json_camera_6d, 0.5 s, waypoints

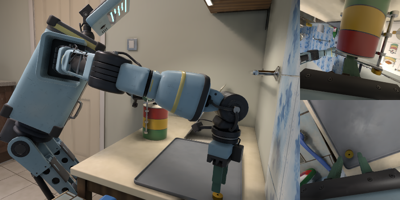R 183 220 538, -6 98 16, 57 -10 82, 41. L -4 5 1036, 42 39 -82, 90 -3 44, 0. Base. Camera 346, 4 -99 -16
{"right": {"position": [0.183, 0.220, 0.538], "rotation": [-0.822, -0.142, 0.551, 0.566, -0.102, 0.818], "gripper": 0.041}, "left": {"position": [-0.004, 0.005, 1.036], "rotation": [-0.141, 0.922, 0.361, 0.898, -0.034, 0.438], "gripper": 0.000}, "base": [0.000, 0.000, 0.000]}

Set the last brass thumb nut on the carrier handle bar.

{"right": {"position": [0.182, 0.238, 0.539], "rotation": [-0.823, -0.128, 0.553, 0.565, -0.104, 0.818], "gripper": 0.041}, "left": {"position": [-0.003, 0.013, 1.037], "rotation": [-0.158, 0.912, 0.378, 0.896, -0.029, 0.444], "gripper": 0.000}, "base": [0.000, 0.000, 0.000]}
